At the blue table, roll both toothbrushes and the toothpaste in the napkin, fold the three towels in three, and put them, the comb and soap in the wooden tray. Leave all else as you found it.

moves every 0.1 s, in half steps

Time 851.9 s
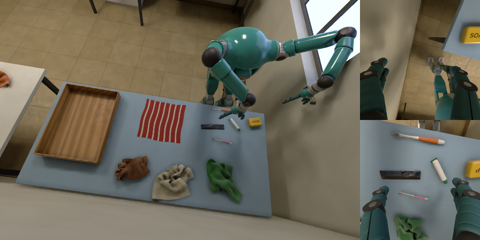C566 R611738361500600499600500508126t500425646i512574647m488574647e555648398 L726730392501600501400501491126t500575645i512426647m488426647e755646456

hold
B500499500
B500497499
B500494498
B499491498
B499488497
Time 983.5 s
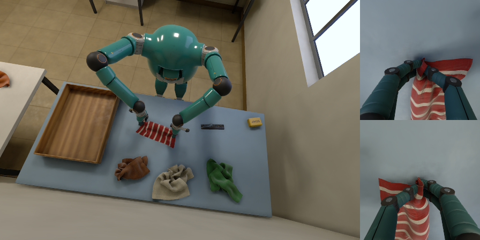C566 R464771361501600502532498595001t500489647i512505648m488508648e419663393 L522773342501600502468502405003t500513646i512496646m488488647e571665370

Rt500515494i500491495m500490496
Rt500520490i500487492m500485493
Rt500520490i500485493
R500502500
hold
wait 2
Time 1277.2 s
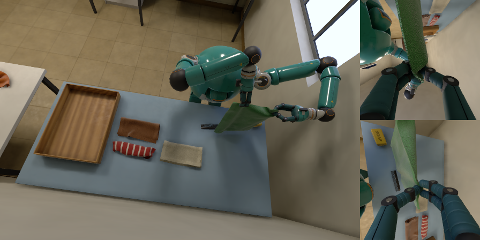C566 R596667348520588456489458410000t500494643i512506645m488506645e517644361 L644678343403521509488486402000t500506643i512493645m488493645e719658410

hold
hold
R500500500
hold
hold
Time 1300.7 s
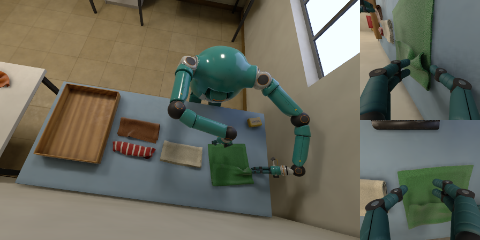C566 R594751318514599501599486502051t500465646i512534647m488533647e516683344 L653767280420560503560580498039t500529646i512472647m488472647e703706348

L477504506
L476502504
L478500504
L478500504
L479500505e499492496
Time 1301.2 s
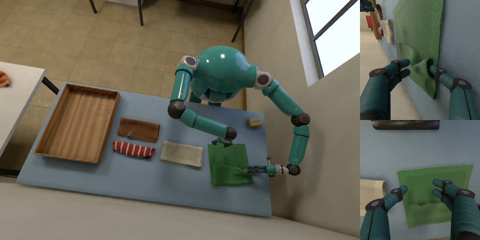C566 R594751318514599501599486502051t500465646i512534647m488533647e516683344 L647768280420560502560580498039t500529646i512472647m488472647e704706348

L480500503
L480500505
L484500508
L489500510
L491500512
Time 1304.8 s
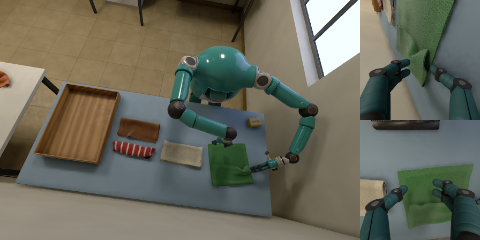C566 R594751318514599501599486502051t500465646i512534647m488533647e516683344 L652767282422557476555582516039t500529646i512472647m488472647e715700361

L469502496
L468502494
L470500494
L470500494
L469500492
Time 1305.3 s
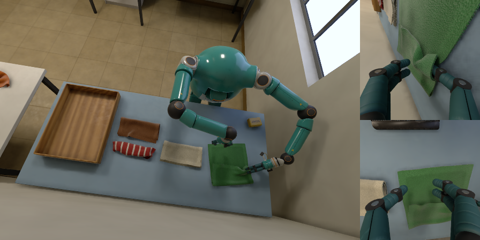C566 R594751318514599501599486502051t500465646i512534647m488533647e516683344 L643768280422557476555582516039t500529646i512472647m488472647e713701357

L470498487
L470498487
L471500489
L474498492
L478498504
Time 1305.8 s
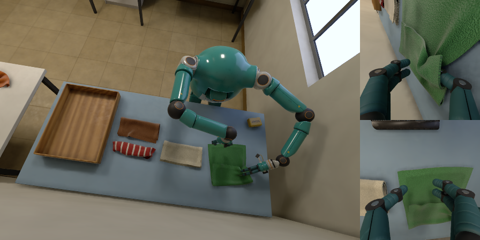C566 R594751318514599501599486502051t500465646i512534647m488533647e516683344 L635768277422557476555582516039t500529646i512472647m488472647e709702353

L484498514
L490498519
L493498522
L497500522
L504500522502500499500
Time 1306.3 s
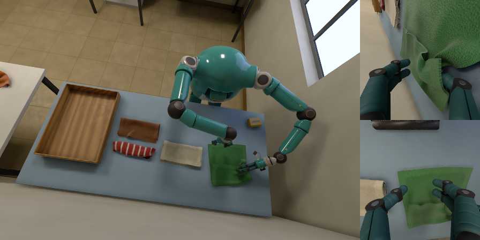C566 R594751318514599501599486502051t500465646i512534647m488533647e516683344 L632767281422557475555582516039t500529646i512472647m488472647e711701355

L505500521
L504500522
L505500521
L505500521
L509500525
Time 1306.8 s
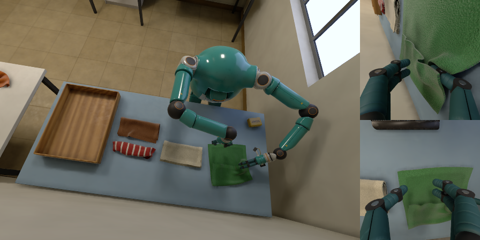C566 R594751318514599501599486502051t500465646i512534647m488533647e516683344 L634767288422557476555582517039t500529646i512472647m488472647e714699359

L512500528
L513500525
L511500519
L506500511
L503502503
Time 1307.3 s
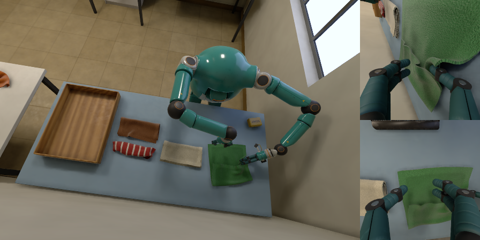C566 R594751318514599501599486502051t500465646i512534647m488533647e516683344 L636767294422557476555582517039t500529646i512472647m488472647e717697363

hold
hold
L502500499
L513500500
L525500498
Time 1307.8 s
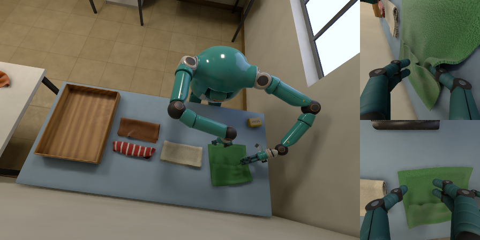C566 R594751318514599501599486502051t500465646i512534647m488533647e516683344 L638767294422557476555582517039t500529646i512472647m488472647e717697364

L530500496
L530500496
L530500494
L530500494
L528500496
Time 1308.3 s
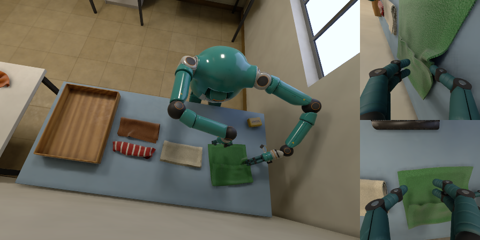C566 R594751318514599501599486502051t500465646i512534647m488533647e516683344 L647767293422558476555582517039t500529646i512472647m488472647e719697366

L527500497
L525500498
L527500497
L527500499
L525500498
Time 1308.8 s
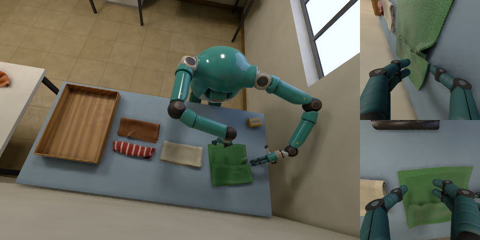C566 R594751318514599501599486502051t500465646i512534647m488533647e516683344 L654767292422558476555582517039t500529646i512472647m488472647e720696368

L515500499
hold
hold
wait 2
R496508501499500503500 L496478508500504487500t500504500i500496500m500496500
R493514505499500504500 L495458517501510474500t500506500i500494500m500494500
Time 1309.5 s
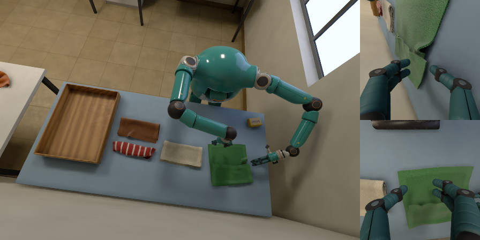C566 R593752318513599500599487502051t500465646i512534647m488533647e516683344 L655765293424560477558580516040t500529646i512472647m488472647e720694369

R491516505499500504500 L495454523504510469500t500506500
R491518505499500504500 L495464527504510469500
R493516505501500504500 L492482531505510471500
R495516504501502504500 L488496532505510471500
R494516502499502504500 L481504536504510469500
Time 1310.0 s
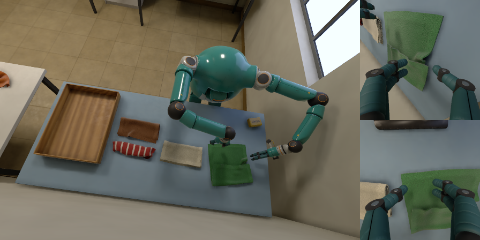C566 R591756319509600501600491501051t500465646i512534647m488533647e517685343 L653758300442580486580559512051t500535646i512467647m488467647e720684370

R494514502499500504500 L476506540504510469500e486484484
R495514504 L472510542504510469500
R495514504499500503500e502498499 L468510543504510469500
R495514504499500504500 L469512545504510469500
R497512503 L470512542504510469500
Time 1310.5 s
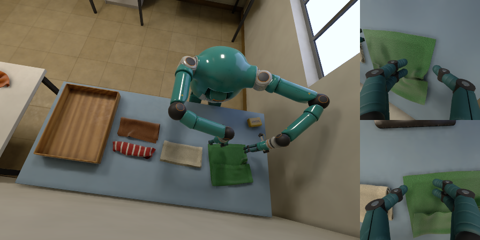C566 R590760320506600500600494501051t500465646i512534647m488533647e517686343 L646761312467594494594533506051t500535646i512466647m488467647e716682365

R496512501501500504500 L471512538504510469500
R496510501499500504500 L471512533504510469500
R497508503499500504500 L476510530504510469500
R499506503 L483506523505510471500
L490502514502506482500
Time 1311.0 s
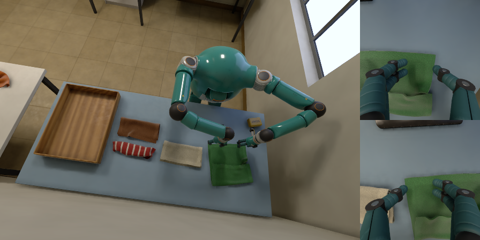C566 R589763321502600500600498501051t500465646i512534647m488533647e519686343 L639764321495600500600504497051t500535646i512466647m488467647e706683352

hold
R500500500
hold
R500502500 L500504500
R500514500 L501514502
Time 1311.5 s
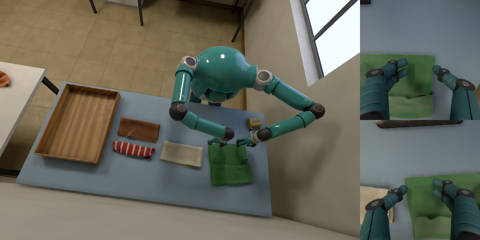C566 R589763321502600500600498501051t500465646i512534647m488533647e519687343 L639764321498600500600502496051t500535646i512466647m488467647e705683351

R500528500 L502526506
R500532500 L502532506
R499530498 L502530506
R499524498 L499524504e496504495
R500516500 L501516502
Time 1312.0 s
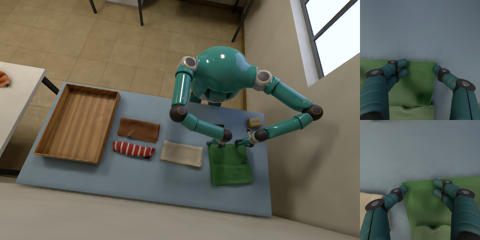C566 R589771321502600500600498501051t500465646i512534647m488533647e519691342 L639771323498600500600502496051t500535646i512466647m488467647e705685350

R501510502 L500510500
R501508502 L500508500
R500510500m500501500
Rt500499500 L500506500m500499500
Li500499499
Rt500499500
Rt500501500m500499500 Li500501500
R501508502t500506499i500496499m500496499 L499506498t500494499i500505499m500505499
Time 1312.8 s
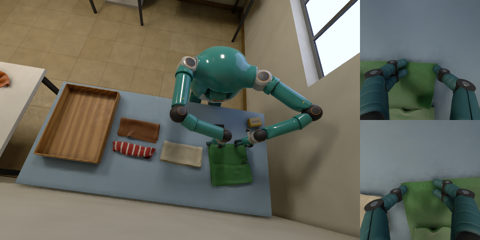C566 R589772321502600500600498501051t500465645i512533646m488533646e519692342 L639773323498600499600502496052t500535645i512466646m488467646e704686350

R503508501t500513498i500491499m500491499 L497506499t500487497i500511498m500510498
R504508501t500520495i500485497m500485497e508498499 L496506499t500479495i500516497m500515497
R504508499t500521494i500483496m500483496 L496506499t500480495i500516497m500516497
R502506499i500485497m500485497 L498504501t500485496i500514497m500515497
R502504499t500505500i500492499m500490499 L498502501t500495500i500507500m500511499
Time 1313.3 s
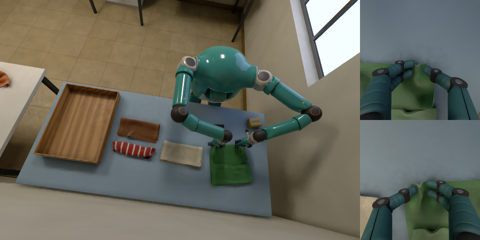C566 R590772321503600500600497501014t500488640i512518643m488519644e521692342 L638773323498600500600502496013t500513640i512484643m488481644e704686349

R500502500t500498503i500497501m500495501 L496500501t500501502i500502501m500505500
R500502500t500496503i500500501m500498501 L496500499t500504503m500502501
R502504499t500495503i500502502m500501501 L496502499t500505503i500498502m500499502
R503504501t500493503i500504502m500503502 L496502499t500507503i500495502m500496502
R503504501t500491503i500506502m500506502 L496502499t500509503i500493502m500493502
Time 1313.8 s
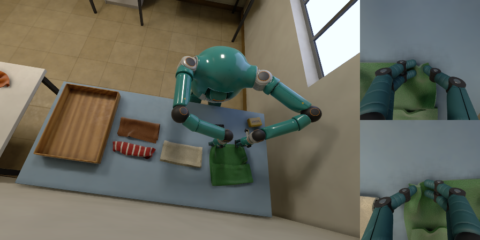C566 R591772321503600500600497501015t500485643i512517645m488516645e522692342 L637773323498600500600502496014t500516643i512484645m488485645e703686348

R504506501501500502500t500494503i500504502m500504502 L496502499t500506502i500496501m500494502
R504506501t500495503i500503502m500504502 L496502499t500504502i500498501m500495502
R504506499t500499502i500500502m500501502 L496504499t500500502i500502501m500499502
R504508499t500506498i500496499m500496499 L496504499t500494499i500505499m500503500
R504508501t500515494i500489496m500489496 L496504499t500485494i500512496m500510497
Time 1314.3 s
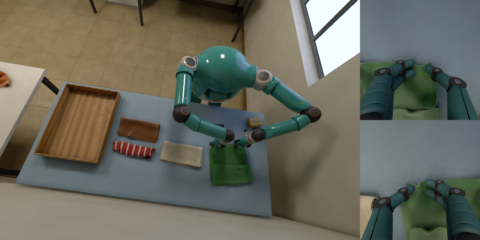C566 R593771321502600500600498501020t500481645i512518646m488518646e523692342 L636773323498600500600502496020t500519645i512482647m488483646e702686347

R504508501t500521491i500484494m500484494 L496504499t500478490i500517493m500516494
R503506501 L496504499t500483492i500514495
R503504501m500489497 L494502500t500489496m500510497
R504504501t500512495i500490496m500490497 L494500500i500509497
R506504500 L494500500m500510497
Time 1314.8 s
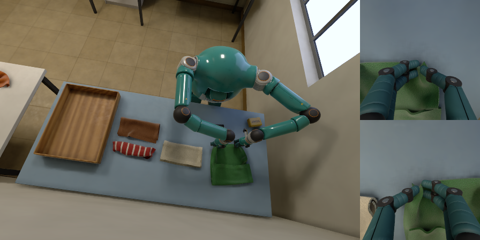C566 R594772321502600500600498501002t500491641i512511644m488509644e524692341 L634773323498600500600502496000t500507641i512491644m488491644e701687346

R509504501i500489497m500490497 L494502500t500489495i500510496m500511496
Ri500489496m500490496 L496502499t500488494i500511496
Rt500513494 Lm500511496
Ri500488496m500489496
hold
Lt500487494
Rt500514493i500488495
hold
Li500511495m500512495
L500500500
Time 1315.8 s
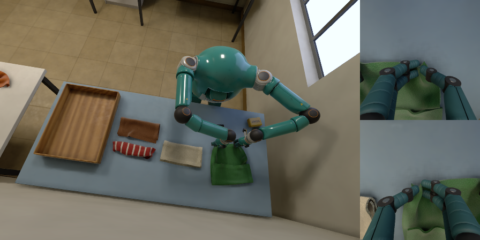C566 R595772321502600500600498501002t500491642i512510645m488509645e525692341 L634773323498600500600502496000t500507642i512491644m488491645e700687346

R501498504 L499494504
R501490508500502500500 L501488508i500512495
R501484510t500515493 L501482510t500487493
R503482514500502500500m500489495 L503482514
R503486520503504501500 L502486518502502499500t500486493
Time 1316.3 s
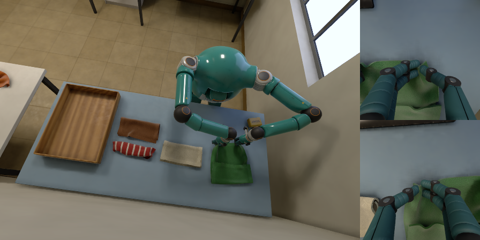C566 R595768323502600500600498499001t500491643i512509645m488509645e525690341 L634769326498600500600502496000t500507642i512492644m488491645e702685347

R503492527i500488495m500488495 L504492522504502499500
R503496537504504499500 L504496528506502500500
R503496544504504499500 L505498532506504500500
R503496545504504501500t500515493e501488502 L506498534
R505496543503506501500 L505496532504502499500
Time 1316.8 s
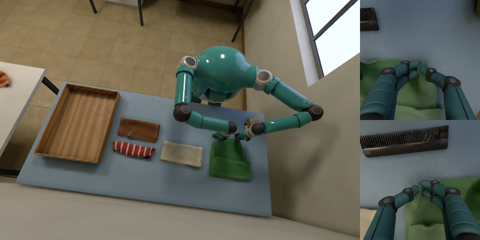C566 R596767334502600503600498495001t500491643i512509645m488509645e524688342 L635768334498600504600502494000t500507642i512492645m488491645e704684349

R505496543504506501500 L505496532506504500500
R505494543506506500500m500487494 L504496530508504499500
R504492541504506501500 L504492528506504500500
R504492541504506501500t500515492i500487495 L504490528506506500500
R504492537506506498500 L502492525506506498500
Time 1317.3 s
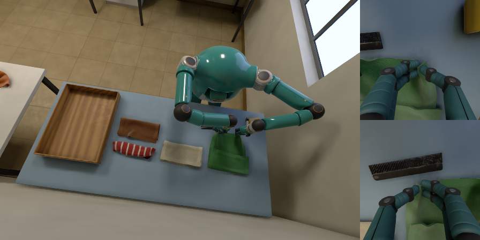C566 R597765346502600507599498490001t500492643i512509645m488509645e524687342 L636766342499600510599502489000t500507642i512492645m488491645e706683351

R504494528506506498500 L502494518506504498500
R501498515
L501500502
hold
hold
hold
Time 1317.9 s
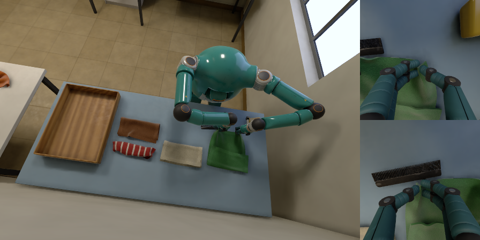C566 R598765349503600509599498487001t500492643i512509645m488509645e524687342 L636765344500599512599502488000t500507642i512492645m488491645e705683351

R499490496 L501490496502500499500
R495478493 L502478489
R494472489502500499500 L503472484503500501500
R493470486504500501500 L503472480
R494468472505502496500e487482505 L501468466504502499500
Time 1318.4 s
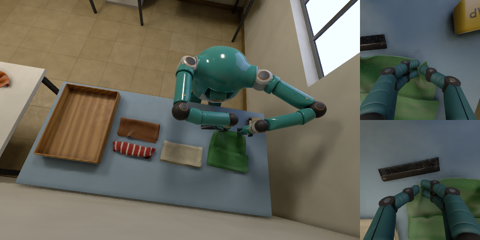C566 R596758346504599511599498487001t500492643i512509645m488509645e522684343 L637759340499599514599502488000t500507642i512492645m488491645e706681353

R494466458506504492500e479488505 L496464453506502498500e483484489
R491466446507504491500 L493466439508502499500e476488481
R490470436509504488500 L492470431508502497500e472494476
R491478431508504487500 L490478429508504497500e464498470
R489486432508504487500 L489484427508504499500
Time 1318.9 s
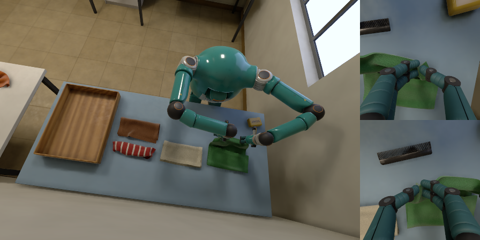C566 R594750329515597518598488483001t500492643i512509645m488509645e516685343 L635751322501598522599502486000t500507642i512492645m488491645e699679347

R489490432510506486500 L489488427508502499500
R492496435509506484500 L489496434508502497500
R492502441506504487500 L491502439506500500500
R492510448503504490500 L491508446506498504500
R493516451501504491500 L493514451504498505500
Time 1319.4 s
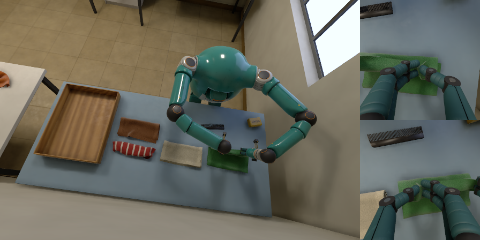C566 R592750313527593524595478478001t500492643i512510645m488509645e516692343 L633751305500596529599505486000t500507642i512492645m488491645e689682339

R495518455501502491500e509518497 L495518455506498504500
R496518463501502491500e509514497 L495518462506498504500
R494514472501502491500 L496516470506500504500
R497508484500502494500 L498508482
hold
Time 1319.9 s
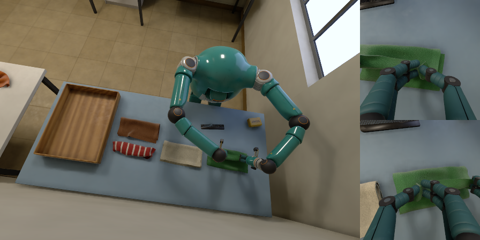C566 R591754305534591524593472476000t500492643i512510645m488509645e517696342 L632755297496594534599509487000t500507642i512492645m488491645e682687334

hold
hold
hold
hold
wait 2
R500508494504500499500 L500508494503498501500
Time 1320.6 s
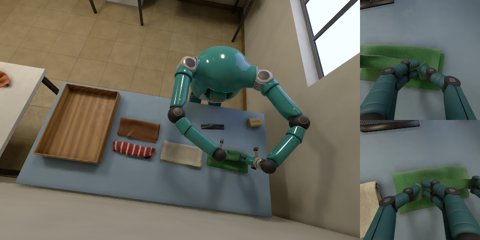C566 R591754305534591524593472476000t500492643i512510646m488509645e517696342 L632755297496594533599509487000t500507642i512492645m488491645e682687334

R498516488505502496500 L498516488505498502500
R498522484505502496500 L498522482506498504500
R497522480503502497500 L497522480506498504500
R498524482503500497500 L497524480507498502500
R497522484503500497500 L497524480505498502500
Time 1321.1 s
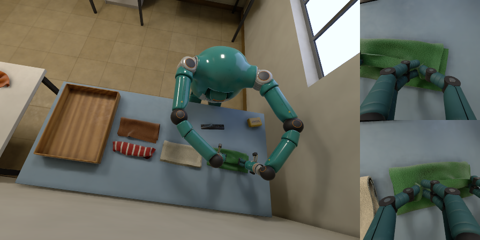C566 R590760301537588528592470474000t500492643i512510646m488509645e521701342 L632761293493592539599512490000t500507642i512492645m488491645e677692332

R497520486502502495500 L497520484505498502500
R498516488502502495500 L498516488505498502500
R499508492 L500508494503500503500
R501502497 L499502498
hold
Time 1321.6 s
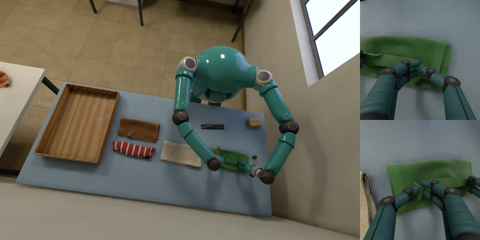C566 R590763299540587529591468472000t500492643i512510646m488509645e523704342 L631764291490590542598515491000t500506642i512492645m488491645e673696330

L500500500
hold
Rt500514493 Lt500487494
R497500499t500507497i500493497m500493497 L502500499t500494497i500505498m500506497
R494500500t500495501i500503500m500504500 L506500498t500506501i500495500m500496500
R494500500t500488503i500510501m500510501 L508500497t500514503i500489502m500490501
R494500500t500486503i500511501m500511501 L506500498t500515504i500488502m500489502
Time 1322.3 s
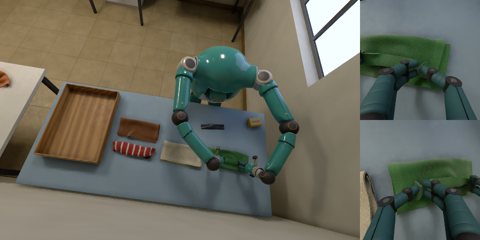C566 R589763299540587529591468472008t500488644i512512646m488513645e523704342 L632764290490590542598515491007t500512643i512488645m488488645e673696330

R494500500 L506500498t500511503i500492502
R494500500 L506500498t500506501i500495501m500495501
R494500500t500490500i500510500m500510500 L506500498t500511500i500489500m500489500
R494500500t500487500i500513500m500513500 L506500498t500513500i500486500m500486500
R492500501i500512500 L508500497
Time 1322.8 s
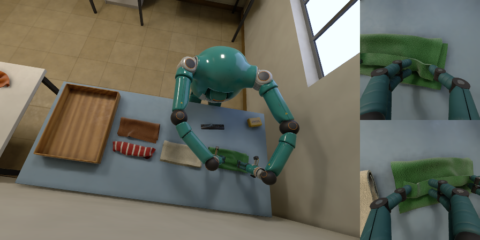C566 R588763299540587529591468472039t500471646i512527647m488527647e521704342 L634764290490590542598515491040t500529646i512472647m488472647e673696330

R492500501 L508500497
R493500498 L508500499
R494500500 L508500499
R494500500 L506500498
R494500500 L506500498
